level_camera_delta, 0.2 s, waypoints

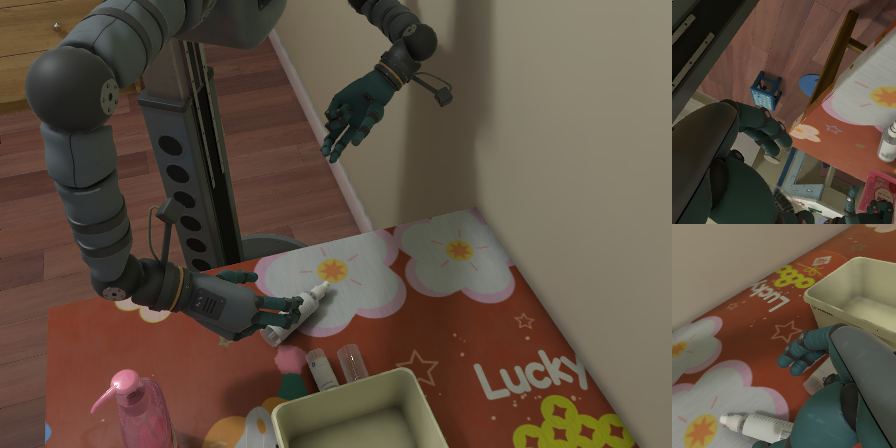R -92 690 513, 47 64 60, 78 1 -62, 69, tips 15 5 124, 24 89 125, 6 89 125, -10 40 66, -21 39 60. L 15 631 774, -41 15 -90, 58 -72 -38, 59, tips 15 -10 124, 24 -84 125, 6 -84 125, -10 -40 66, -21 -39 60. Camera 1490, 0 73 69, 100 0 0

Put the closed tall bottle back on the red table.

done
